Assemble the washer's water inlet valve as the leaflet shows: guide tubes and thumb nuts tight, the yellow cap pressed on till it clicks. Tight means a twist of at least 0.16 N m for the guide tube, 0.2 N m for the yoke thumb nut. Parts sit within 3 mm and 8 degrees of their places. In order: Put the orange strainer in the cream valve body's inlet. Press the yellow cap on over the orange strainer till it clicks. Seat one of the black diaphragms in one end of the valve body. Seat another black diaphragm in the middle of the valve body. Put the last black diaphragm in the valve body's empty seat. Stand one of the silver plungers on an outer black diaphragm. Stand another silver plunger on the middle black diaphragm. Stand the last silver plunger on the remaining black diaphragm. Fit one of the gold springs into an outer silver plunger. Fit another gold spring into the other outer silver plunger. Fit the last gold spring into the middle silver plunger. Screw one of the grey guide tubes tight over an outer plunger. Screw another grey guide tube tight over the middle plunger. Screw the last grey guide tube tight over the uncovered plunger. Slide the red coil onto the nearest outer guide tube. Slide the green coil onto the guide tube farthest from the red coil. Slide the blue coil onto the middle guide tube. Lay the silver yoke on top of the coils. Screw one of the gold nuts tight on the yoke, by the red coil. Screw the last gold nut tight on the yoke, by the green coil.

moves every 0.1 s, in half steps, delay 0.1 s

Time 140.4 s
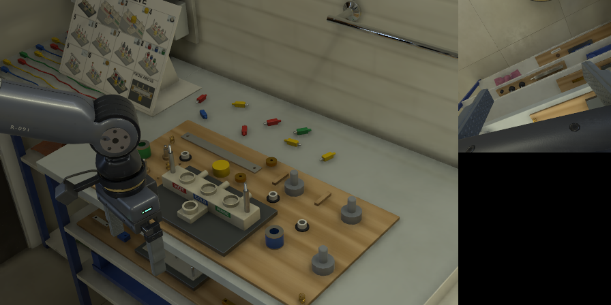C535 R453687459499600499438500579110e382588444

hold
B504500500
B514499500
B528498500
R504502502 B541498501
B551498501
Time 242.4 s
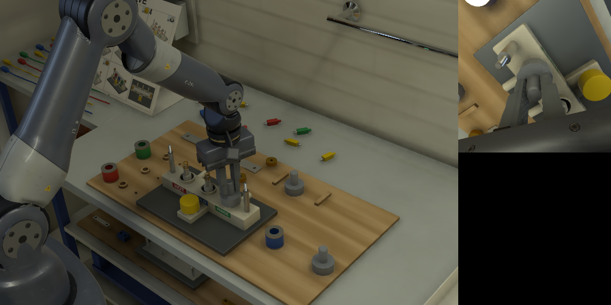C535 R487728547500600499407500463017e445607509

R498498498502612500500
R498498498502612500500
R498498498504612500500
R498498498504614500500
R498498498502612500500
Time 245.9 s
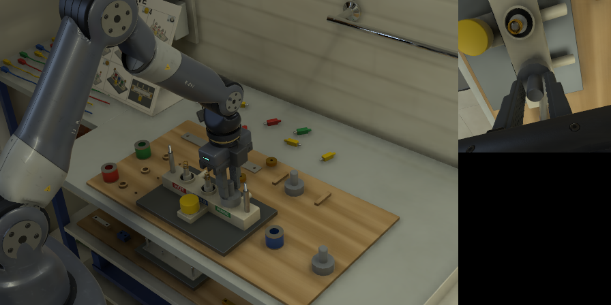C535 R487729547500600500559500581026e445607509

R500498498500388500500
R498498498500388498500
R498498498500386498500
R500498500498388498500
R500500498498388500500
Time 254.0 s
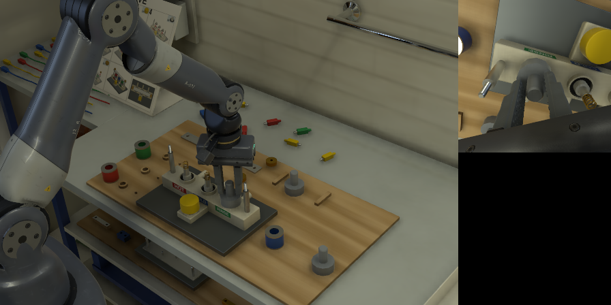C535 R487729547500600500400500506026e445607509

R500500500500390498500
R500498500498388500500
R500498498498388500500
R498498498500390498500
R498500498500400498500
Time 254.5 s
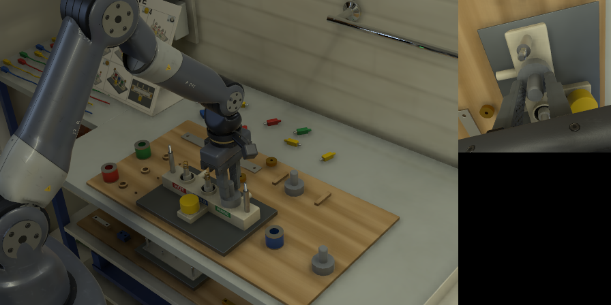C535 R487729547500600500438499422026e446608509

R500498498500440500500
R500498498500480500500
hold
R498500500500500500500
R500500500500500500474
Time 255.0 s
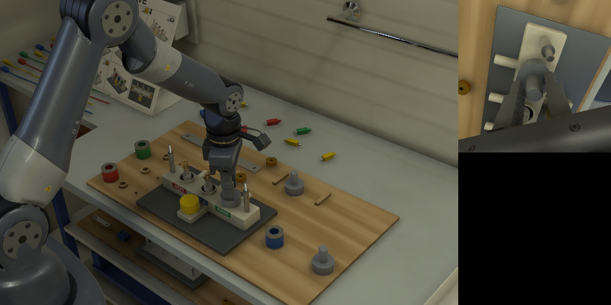C535 R487729547500600500481500402026e445607509

R500498498
hold
hold
R500498498502510500500
R500498498502552500500
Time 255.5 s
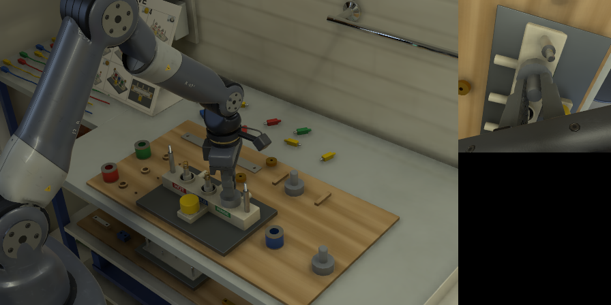C535 R487729547500600500480500402017e445607509

R500498498502592500500
R500498498502608500500
R500498498502610500500
R500498498502612500500
R500498498502610500500
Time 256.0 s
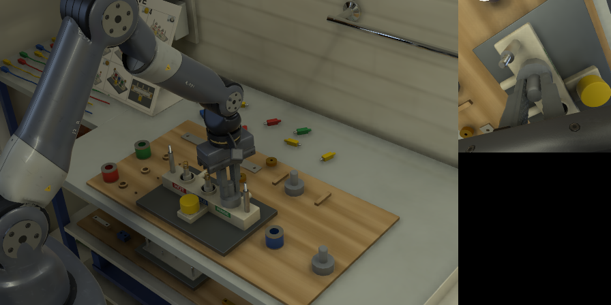C535 R487729547500600499411500454017e445608509

R500498498502612500500
R500498498502612500500
R500498498504612500500
R500498498504612500500
R498498498502612500500
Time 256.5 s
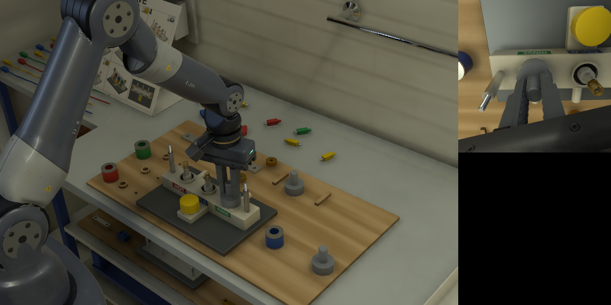C535 R487729547500600499417500555017e446608509

R498498498502612500500
R498498498502612500500
R498498498502612500500
R498498498502610500500
R498498498502612500500
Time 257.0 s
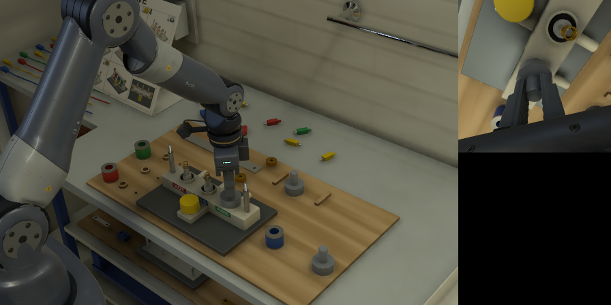C535 R487729547500600499508501600017e446608509

R500498498502610500500
R500498500502612500500
R500498500502612500500
R500498500502606498500
R500498500502584498500
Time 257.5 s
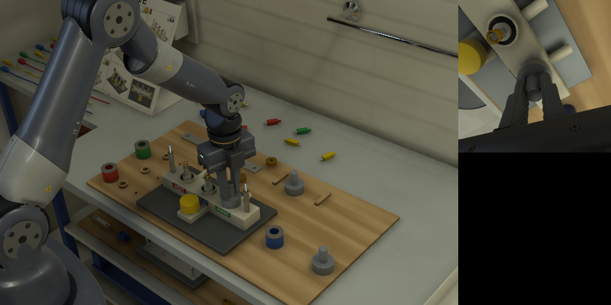C535 R487729547500600499591501542017e446608509

R500498500502564500500
R500498500502554498500
R500498500502554498500
R500498498502554500500
R500498498502548500500
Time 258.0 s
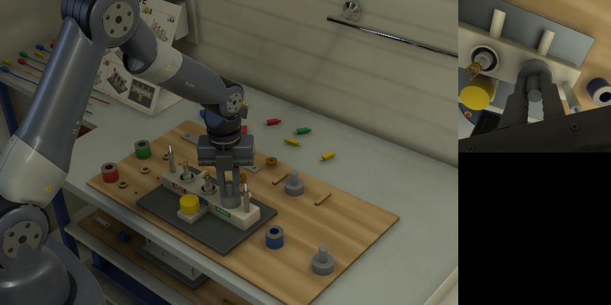C535 R487729547500600499599500485017e446608509

R498498498500528500500
hold
R500498500500504500500
hold
hold
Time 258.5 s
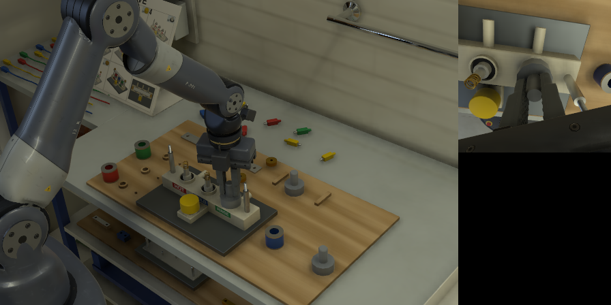C535 R487729547500600500595500469017e446608509

R500498500502502500510
R500498500502502500509
hold
hold
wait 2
R500474498
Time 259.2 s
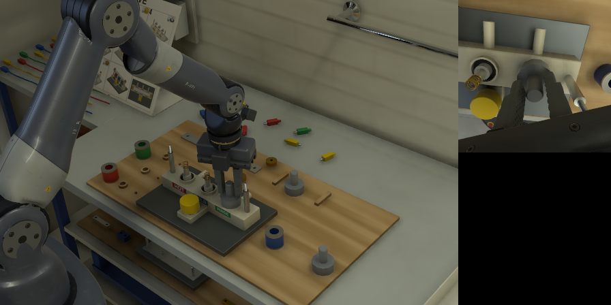C535 R487729547500600500595500468026e446608509

R500450496
R502436494500496498500
R509438490498488500500
R528452471498464500500
R549472453500438500512
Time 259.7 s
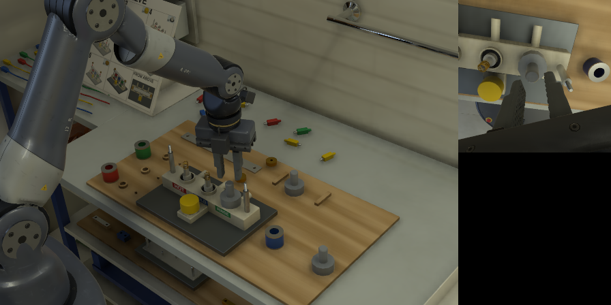C535 R488717546500600500596500472026e441602504

R566492438500420500500
R572506432500410500500
R574520428500406498500
R574528428498406498500
R574530430498406498500
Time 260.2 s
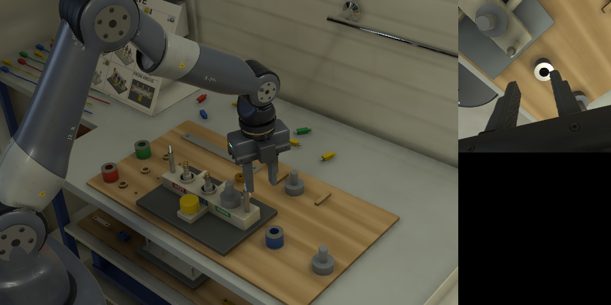C535 R503715532500600500593500536038e449604496

R572532430498406498500
R572532432498406498500
R570532434498410498500
R555534447500430500500
R538536462500450500500
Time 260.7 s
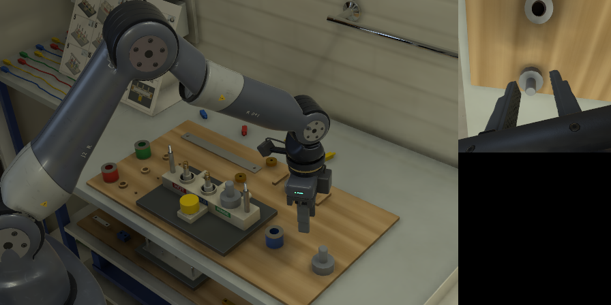C535 R525725511500600500523500597038e463613490

R519522479500472498500
R504506494
hold
hold
hold
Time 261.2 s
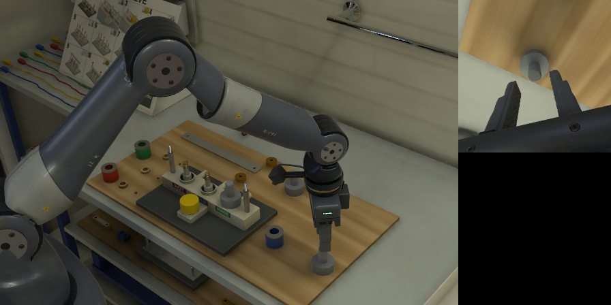C535 R531730506500600500499500600038e468618488

hold
R498498500
hold
R498498500
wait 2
R498516500500500500491
R498534498
R498542498
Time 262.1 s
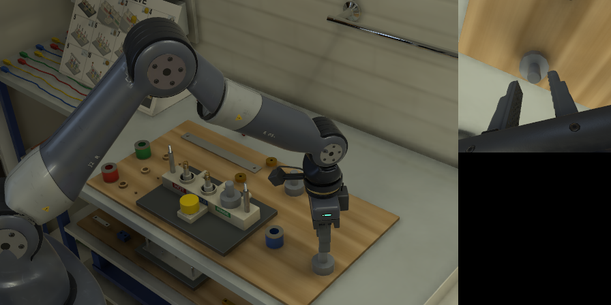C535 R531731507500600500499500600034e469618488

R498536498
R498528500
R498516500
hold
hold
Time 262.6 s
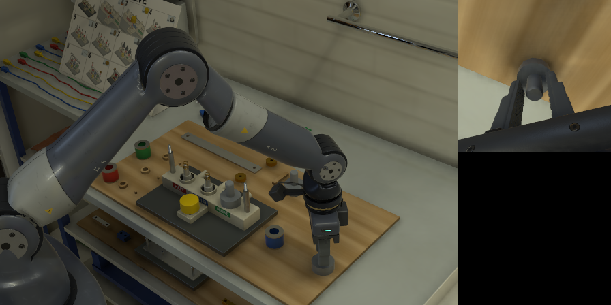C535 R531740507500600500499500600029e472623489

R498498498500500500471
hold
hold
hold
hold
hold
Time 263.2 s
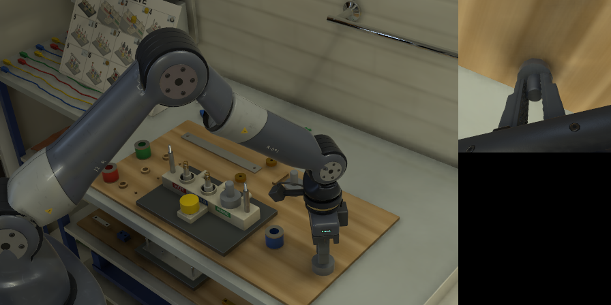C535 R531740506500600500499500600017e472623489

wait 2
R498488500
R496472502500498500500
R485454511500486500500
R471442524500472500500
R456438540500458500500
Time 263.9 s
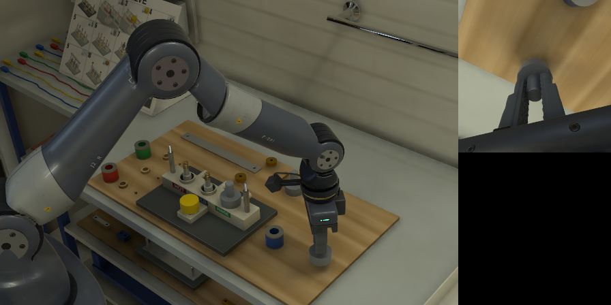C535 R528733508500600500492500600017e470620489

R445440551500446500500
R439442555500442500500
R437442555500442500500
R437442557500440500500
R439444557500438500500
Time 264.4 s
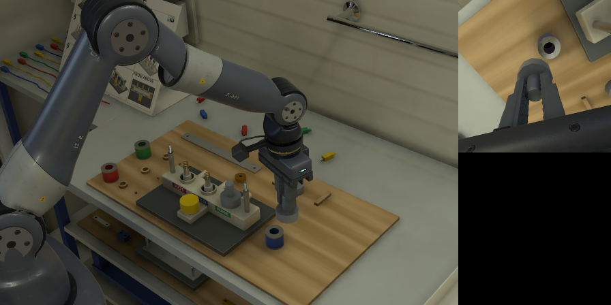C535 R513717523501600500443500582017e455607493

R437450557500438500500
R435456558500438502500
R430472562500434502500
R430490564500430500500
R426504566500428500500
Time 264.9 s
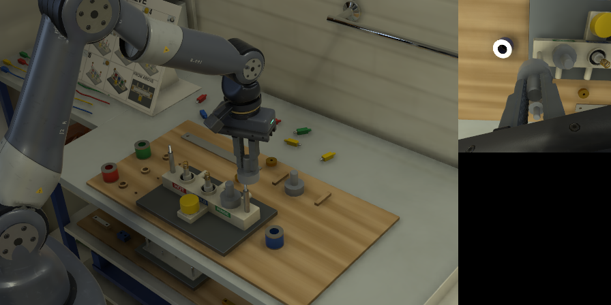C535 R495706539500600500406500534017e441599497

R426516564500430500500
R430528562500432500500
R439536557500438500500
R454544541502456500500
R473544521502476500500
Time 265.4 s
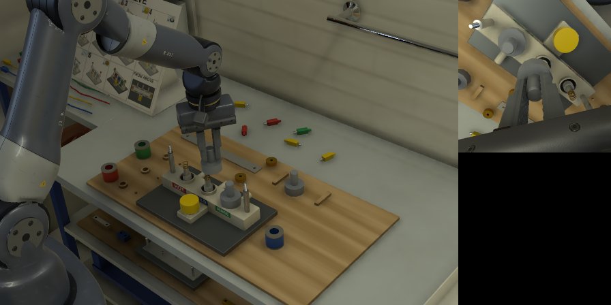C535 R477713556500600499404500472017e435600506

R490528507502490500500
R498508500
R500500498500500500500
hold
hold
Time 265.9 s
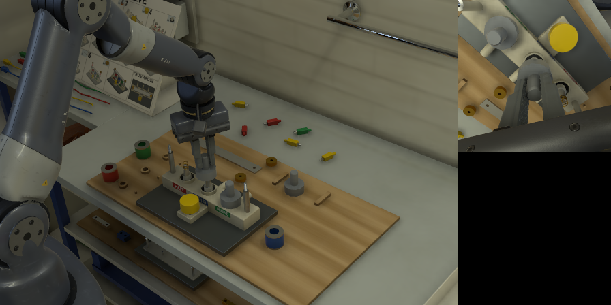C535 R475719558500600500406500465017e435603510

R500502496
R500508496
R500510498
R500510498
R500508498
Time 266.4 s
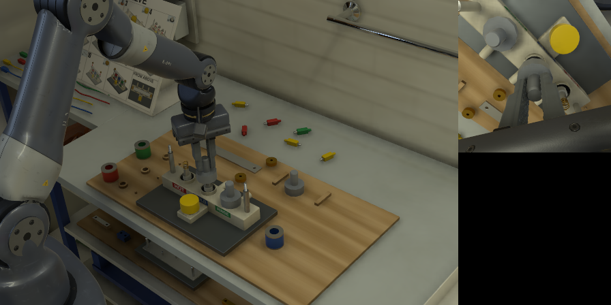C535 R475721558500600500406500465017e436603511

R500508498
R500510498
R500512498
R500510498
R500508498
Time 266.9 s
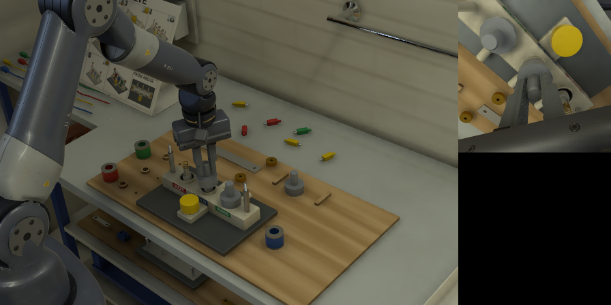C535 R475724558500600500406500465017e437605512

R498510498
R498510498
R500508498
R500506498
R500508498
